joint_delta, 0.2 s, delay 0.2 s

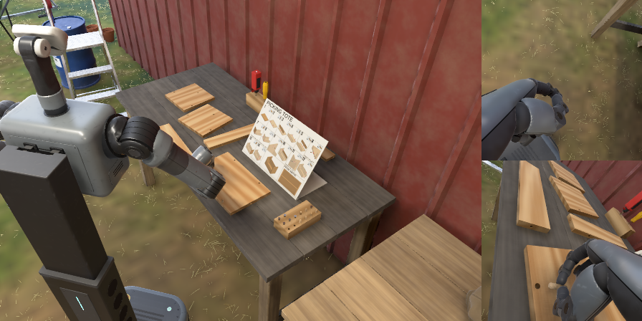R joints 15 39 -52 79 8 -33 50, 555 -217 814, 1 -1 -100, 99 17 1, 0, tips 17 36 107, 24 53 109, 6 45 65, -13 42 58. L joints -13 71 -41 116 41 -30 134, 387 273 881, 24 -81 -54, -22 -59 78, 0, tips 35 -78 94, 29 -109 121, 6 -41 65, -13 -37 60. Torso joints 838. Base. Camera -696 -720 2048, 73 19 -66, 24 -97 -1

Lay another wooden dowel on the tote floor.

R499513503526509484498500t501504498i500495497m500500500r500499501 Lt500500500i500500500m500500501r500500500 B500500500
